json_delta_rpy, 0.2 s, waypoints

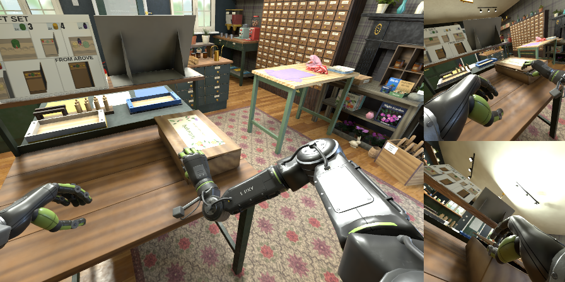R 619 -195 106, 91 0 -42, 42 -2 91, 14, tips 16 34 123, 21 63 125, 4 64 125, -12 63 121, -28 65 110. L 479 94 176, 16 -54 -83, -89 29 -36, 31, tips 15 -24 124, 21 -69 125, 4 -70 125, -12 -70 121, -27 -72 109. Base. Head -28 34. Camera 100 -30 551, 73 -39 -56, -47 -88 1

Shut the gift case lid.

{"right": {"position": {"x": 0.6, "y": -0.8, "z": -1.9}, "rotation": {"roll": -0.2, "pitch": 0.1, "yaw": 0.0}, "grip": 0.21, "thumb": {"thumb_x": -0.5, "thumb_y": -6.2, "thumb_z": 1.4}, "index": {"index_x": 0.0, "index_y": -0.7, "index_z": 0.0}, "middle": {"middle_x": 0.0, "middle_y": -0.4, "middle_z": 0.0}, "little": {"little_x": 0.1, "little_y": -0.7, "little_z": 0.0}}, "left": {"position": {"x": 0.5, "y": -0.8, "z": -0.4}, "rotation": {"roll": 0.0, "pitch": 0.1, "yaw": 0.0}, "thumb": {"thumb_x": 0.0, "thumb_y": -0.1, "thumb_z": 0.0}, "middle": {"middle_x": 0.5, "middle_y": -0.6, "middle_z": -0.3}, "ring": {"ring_x": 0.0, "ring_y": -0.1, "ring_z": 0.0}, "little": {"little_x": 0.1, "little_y": -0.1, "little_z": 0.0}}, "base": {"forward": 0.6, "left": -0.6, "turn_left": 0.0}}
